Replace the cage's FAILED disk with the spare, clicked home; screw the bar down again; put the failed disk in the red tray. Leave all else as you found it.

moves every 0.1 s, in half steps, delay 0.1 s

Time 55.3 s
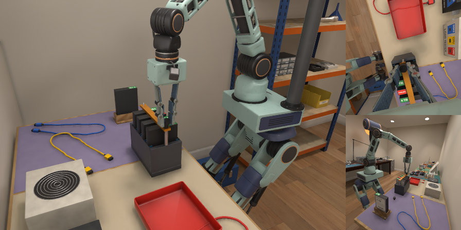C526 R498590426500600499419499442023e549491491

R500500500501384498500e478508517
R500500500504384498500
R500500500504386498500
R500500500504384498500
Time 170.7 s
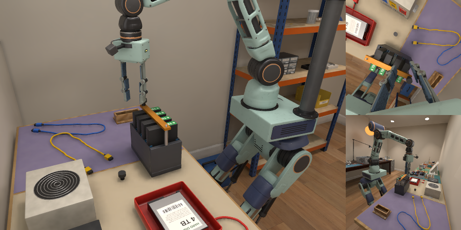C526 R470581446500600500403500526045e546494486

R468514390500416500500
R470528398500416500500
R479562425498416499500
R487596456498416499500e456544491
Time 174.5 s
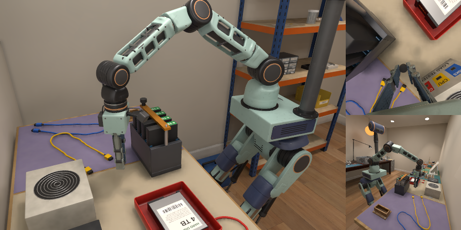C526 R462618417500600500518500402023e519521478

R498428499501402498500
R501428498501398498500
R503428499502400497500
R504428500502400497500e499498516
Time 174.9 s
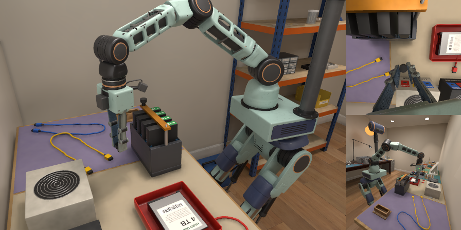C526 R462604417500600500575500433023e519519481

R507428500499398497500
R512430503499398497500
R521434504501400498500
R530436505501400498500
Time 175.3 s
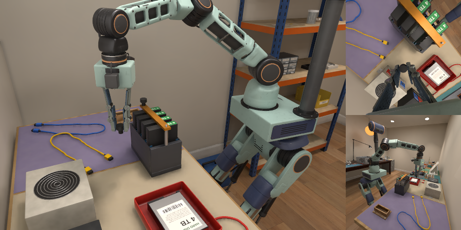C526 R464588417500600499600500504023e520517485

R542444508501400498500e511482528
R552456512502398497500
R561474515500398496500
R567488514500400496500
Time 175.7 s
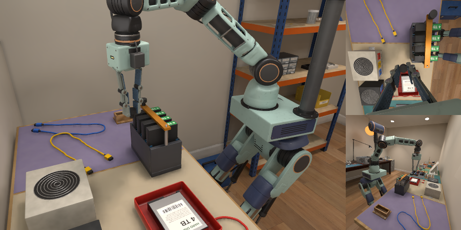C526 R476576420500600500562500579023e524511493

R571498515499402497500e510490551
R573504516499406497500e506498551
R564510515500426496500e505500541
R552518512499454497500e504500531
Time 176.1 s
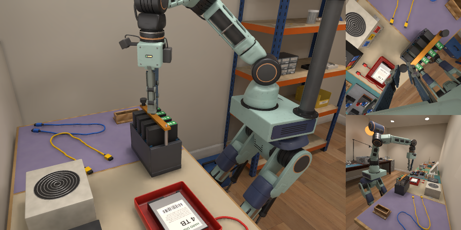C526 R490576423499600500504500600023e526509502

R532524506501478498500
R514522504
R503514499
R500508500
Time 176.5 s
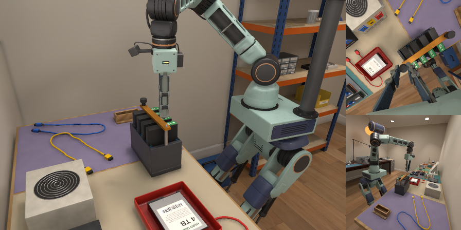C526 R496581425500600501489499599023e527509507

hold
hold
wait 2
R507506504
R512512510
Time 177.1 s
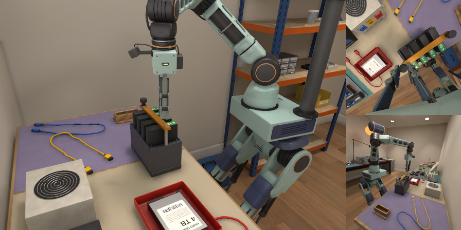C526 R496581425500600500489500599023e526509507

R509518508
R503524502
R500524500
R500520500
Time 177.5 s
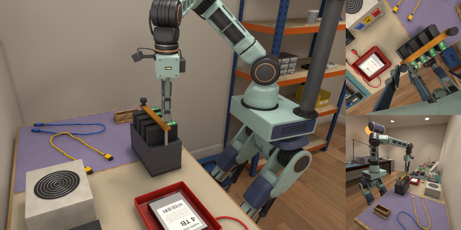C526 R497585426500600500489500599023e527509508

R500516500
R500514500
R500508500
hold
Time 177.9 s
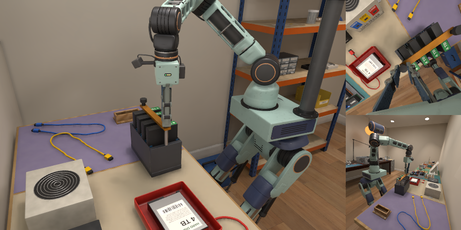C526 R497589426500600500489500599023e526510509

hold
R500506500500548500500
R500506500499596502500e527470487
R500506500499614502500
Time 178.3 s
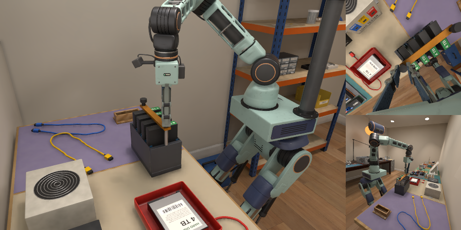C526 R497589426500600500514500599023e529507507

R502504501499616502500
R501504503501616503500
R501504503501618503500e538468474
R501504503501616503500
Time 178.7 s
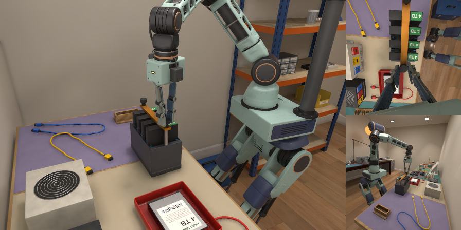C526 R497589426500600500578500563023e535501503

R501504503501616503500
R501504503501616503500
R501504503501616503500
R501502503502616501500e526482474
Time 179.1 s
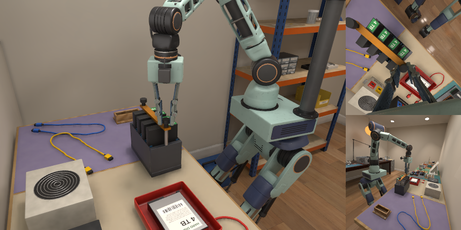C526 R498589426501600499598499481023e543495497

R501502503503616502500
R501502503503616502500
R501502503503616502500
R501502503503618502500e520492480
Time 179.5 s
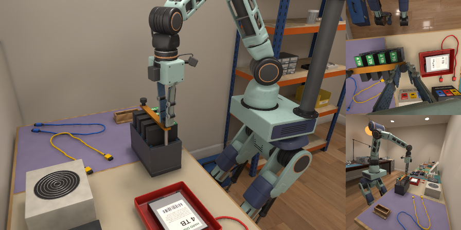C526 R498589426501600499549499413023e549491492

R501502503503616502500
R499502502503614502500
R499502502503616502500
R499502502502614501500
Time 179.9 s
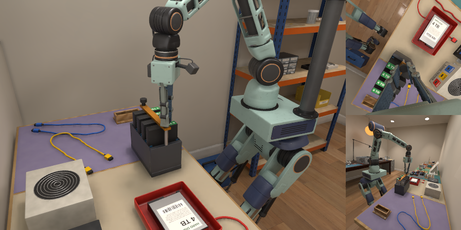C526 R498590426500600499453499411023e554489487

R499502502502614501500
R499502502502614501500e506498487
R499502502502614501500
R498502503502614501500
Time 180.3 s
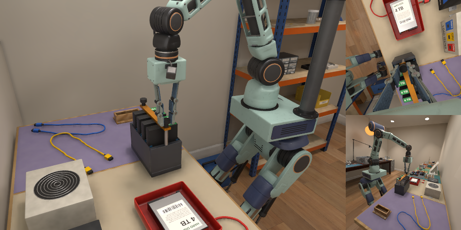C526 R498590426500600499405500468023e556489484

R498502503502608501500
R498502503502568501500
hold
hold
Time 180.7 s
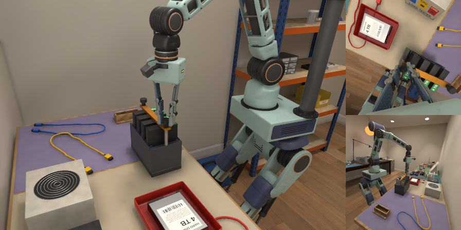C526 R498590426500600499408501539023e558488482

hold
R498502503502500501511
hold
hold
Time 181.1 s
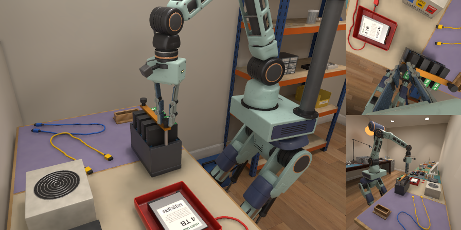C526 R498590426500600499409500540027e558488482

hold
R501500498501472498500
R501500498501426498500
R500500500500396500500e490502515
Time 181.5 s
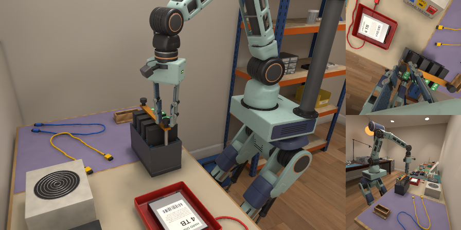C526 R497590426500600500403500525034e557489482

R503498499500388500500
R500498500501388498500
R500500500501384498500
R500500500499386497500
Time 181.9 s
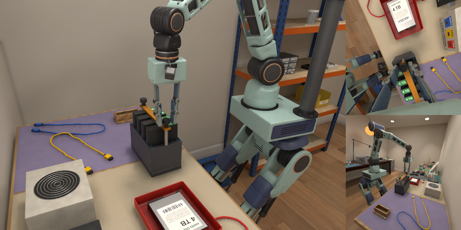C526 R498590426500600500412500453034e555489485

R502500501499384497500e483506520
R500500500501384498500
R500500500501386498500
R500500500499386497500e482508521
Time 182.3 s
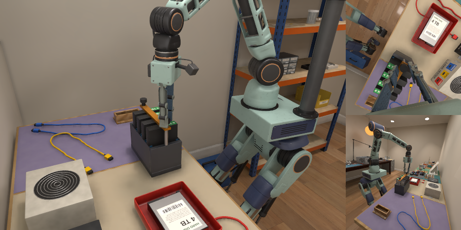C526 R498590426500600500480500402034e552490488

R500502500499386497500
R499500502501384498500
R501500498500384500500e475512524
R500500500499384497500
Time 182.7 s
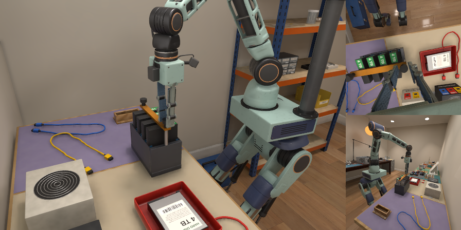C526 R498590426500600500562500421034e548492492

R499502502499386497500
R501500498500386500500e470520528
R503500499501386498500
R498500499501386498500
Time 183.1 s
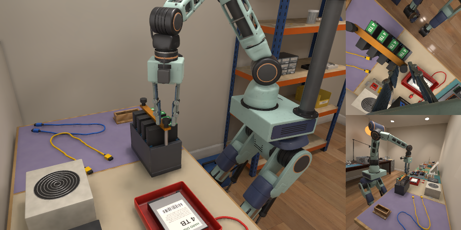C526 R498589426500600500600500497034e542496498

R498502499499386497500
R501502498499384497500e461534527
R500502500501384498500
R500500500500386500500e461538525
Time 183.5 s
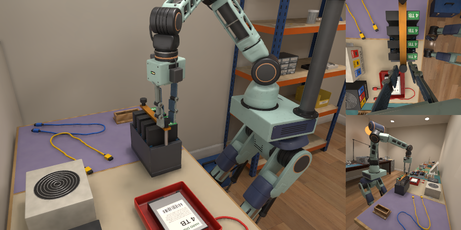C526 R498589426500600500566500575034e534502504

R501500498499386497500
R500502500501412498500
R500502500500456500500
hold
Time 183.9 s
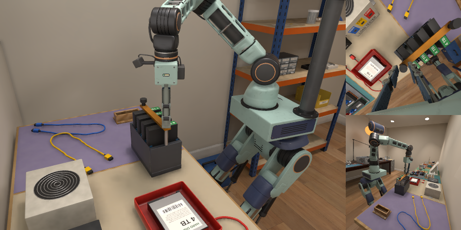C526 R497589426500600500493500600034e526510508

hold
hold
R500500500500500500466
hold
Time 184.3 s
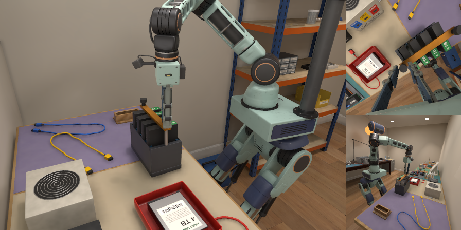C526 R498589426500600500488500599034e526510509

hold
hold
hold
hold
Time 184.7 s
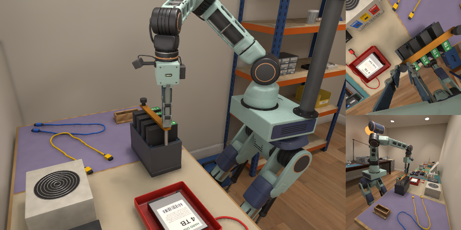C526 R498589426500600500488500599023e526510509

R500500500500528500500
R500500500500574500500
R500500500501604503500e532466480
R500500500501614503500
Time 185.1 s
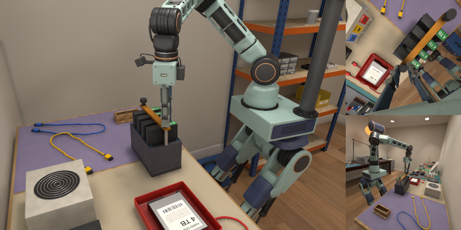C526 R498589426500600500524500597023e528507507

R499500502501614503500
R499500502501614503500
R499500502501616503500
R501500503501616503500e535472475
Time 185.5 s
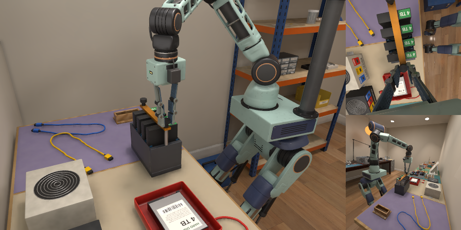C526 R498590426501600500590499544023e536500502

R501500503502616504500
R501500503502614504500
R500498504502616504500
R500498504502616504500e529484476
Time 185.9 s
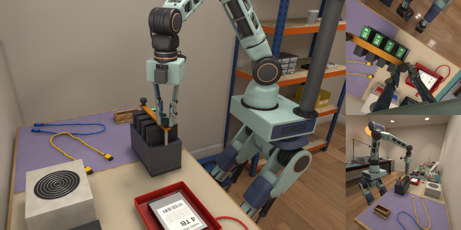C526 R498590426501600499592499460023e543494496

R501498503502616504500
R501500503502616504500
R501500503503614502500
R501500503503616502500
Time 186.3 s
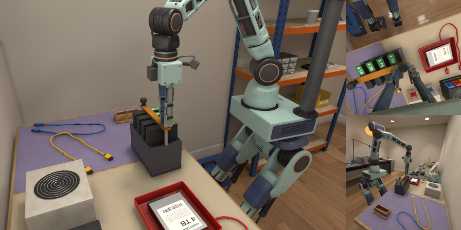C526 R497590426500600499527499404023e549491491

R501500503503614502500
R501500503503614502500e512496484
R501500503503614502500
R501500503502614501500
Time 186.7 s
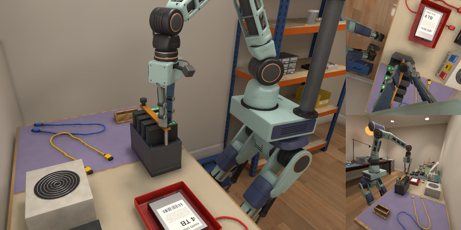C526 R497590426500600499444499417023e553490487

R501500503502614501500
R501500503502614501500
R501500503502616501500
R499500502502616501500
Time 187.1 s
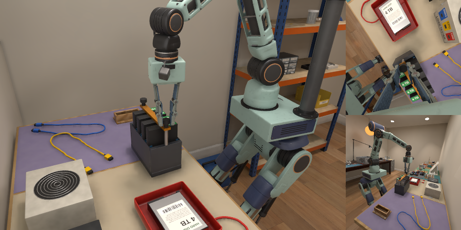C526 R498590426500600499401500489023e556489484

R499500502502588501500
R499500502502542501500
hold
hold
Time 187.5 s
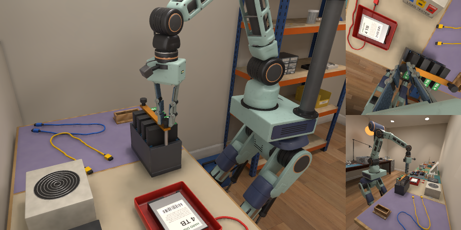C526 R498590426500600499408501540023e558488481

R499500502502498501511
hold
hold
hold
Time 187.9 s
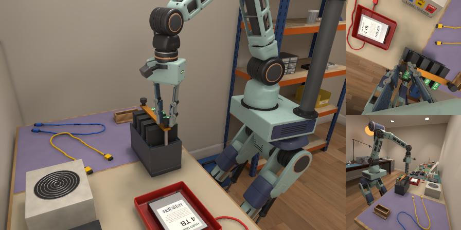C526 R497590426500600500408500540034e558488481

R501500498500492500500e494500506
R500500500500452500500e491502511
R499500502501408498500
R501500498501390498500
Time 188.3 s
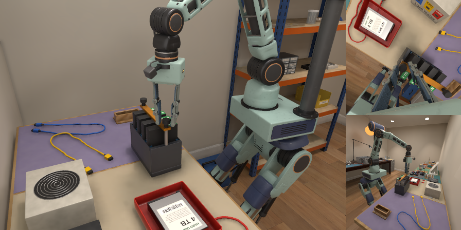C526 R498590427500600500401500516034e557488482

R501500498498386499500
R500500500499384497500
R499500502501386498500e484504518
R500500500500386500500
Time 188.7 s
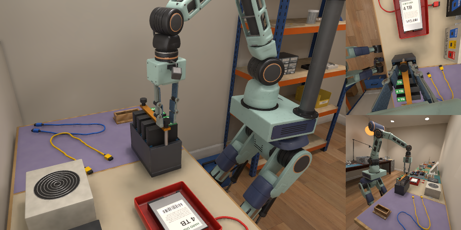C526 R497590426500600500424500435034e555489485

R502500501501384498500
R501500498501386498500
R498500499499386497500e480508520
R499500502499386497500
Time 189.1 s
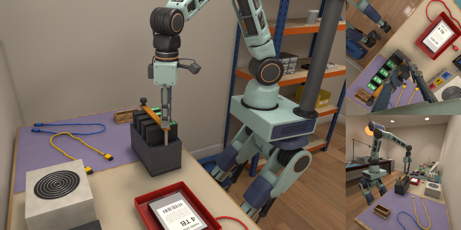C526 R498590426500600500501500400034e552490488

R500500500501384498500
R501500498501384498500e476512523
R501500498501386498500
R499502502499384497500
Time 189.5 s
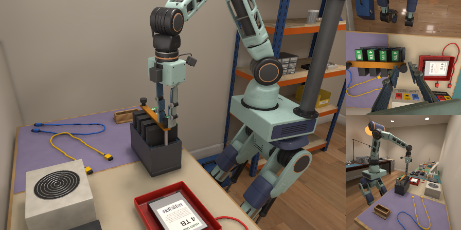C526 R498590426500600500584500445034e546493494

R501502498499384497500e470520528
R500500500499384497500
R500500500500384500500
R501500498500386500500e465528530
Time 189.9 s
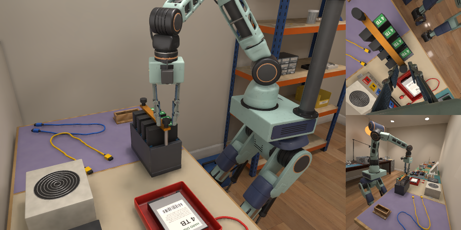C526 R498590426500600500596500529034e540497500

R501500498501386498500
R497502501499386497500
R501502498499386497500
R501500498501386498500e460540522
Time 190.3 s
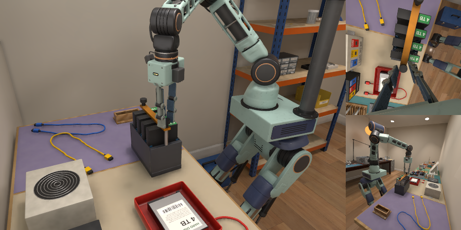C526 R498590426500600500549500587034e533503505

R501500498501392498500
R500502500500432500500
hold
R500500500500498500500
